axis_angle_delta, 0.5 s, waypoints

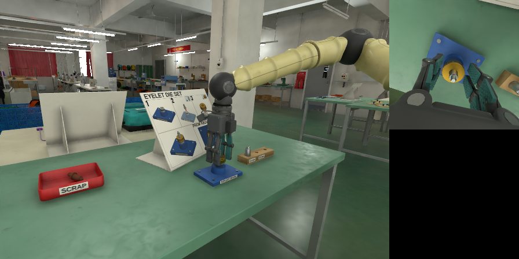R 731 -152 70, 0 0 -100, -12 -99 0, 54. Base. Camera 417 430 334, 56 -78 -26, -81 -59 3

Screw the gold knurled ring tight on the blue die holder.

position: -0.1 0.1 0.1; rotation: 0.44 0.07 0.90 0.2; gripper: 2.8
base: 0.0 0.0 0.0
